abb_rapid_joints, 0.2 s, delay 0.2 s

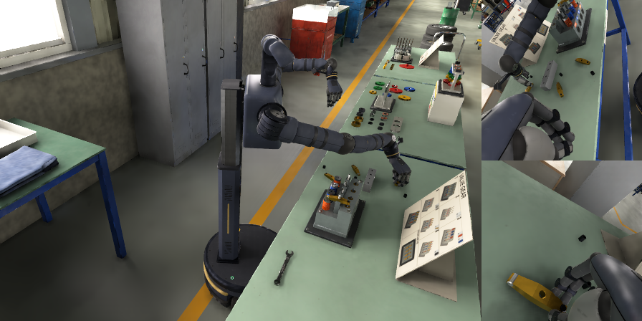R joints 72 -6 -80 31 33 -80 92, 715 -67 874, 0 0 -100, 67 -74 0, 12, tips 14 32 124, 24 60 126, 6 58 125, -10 40 63, -21 40 57. L joints 115 85 -106 104 126 -79 -61, 420 370 1087, 0 0 -100, -20 98 0, 0, tips 15 -43 124, 24 -52 125, 6 -51 125, -10 -41 60, -21 -40 55. Torso joints 726. Base. Camera -7 -1474 1823, -3 85 -53, 100 5 3
T_ROB_R: MoveAbsJ [71.8,-6.3,-80.3,30.8,33.3,-79.6,91.9], vmax, fine, tool0;
T_ROB_R: g_MoveTo 11.8;
T_ROB_R: Set_thumb [14.3,32.2,124.2];
T_ROB_R: Set_index [23.9,59.6,125.9];
T_ROB_R: Set_middle [6.0,58.3,125.1];
T_ROB_R: Set_ring [-9.8,39.7,62.7];
T_ROB_R: Set_little [-20.9,39.6,56.6];
T_ROB_L: MoveAbsJ [114.6,85.2,-106.2,103.6,125.7,-78.8,-60.9], vmax, fine, tool0;
T_ROB_L: g_MoveTo 0.0;
T_ROB_L: Set_thumb [15.4,-42.7,124.4];
T_ROB_L: Set_index [23.8,-52.1,124.9];
T_ROB_L: Set_middle [6.3,-50.7,125.5];
T_ROB_L: Set_ring [-9.5,-41.5,60.3];
T_ROB_L: Set_little [-21.3,-40.3,55.1];
Set_torso [726.0];
Set_base [0.0,0.0,0.0];

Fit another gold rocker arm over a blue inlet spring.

T_ROB_R: MoveAbsJ [77.8,3.0,-79.3,50.4,37.1,-90.4,90.8], vmax, fine, tool0;
T_ROB_R: g_MoveTo 0.0;
T_ROB_R: Set_thumb [17.0,50.7,117.8];
T_ROB_R: Set_index [22.0,49.3,122.1];
T_ROB_R: Set_middle [5.6,50.7,121.5];
T_ROB_R: Set_ring [-9.8,39.8,58.8];
T_ROB_R: Set_little [-20.9,40.0,53.8];
T_ROB_L: MoveAbsJ [114.5,85.3,-106.2,103.7,125.7,-78.7,-60.9], vmax, fine, tool0;
T_ROB_L: Set_thumb [16.0,-45.7,123.2];
T_ROB_L: Set_index [23.3,-50.4,124.3];
T_ROB_L: Set_middle [6.0,-48.3,124.3];
T_ROB_L: Set_ring [-9.6,-41.6,60.1];
T_ROB_L: Set_little [-21.0,-40.3,55.3];
Set_torso [726.9];
